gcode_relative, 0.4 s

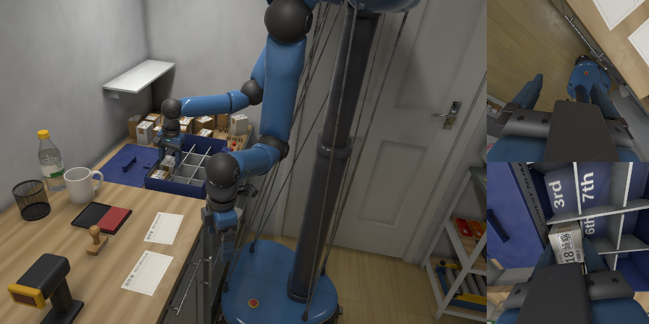R 483 69 917, 9 1 -100, -100 1 -9, 54. L 160 510 1000, 0 0 -100, 56 -83 0, 94. Base. Camera 11 1117 1639, 14 -83 -53, -98 -21 6

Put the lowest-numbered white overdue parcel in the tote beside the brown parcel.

T1 G91 G1 X-0.3 Y1.1 Z-12.8 A0.0 B0.0 C0.0 S68.9
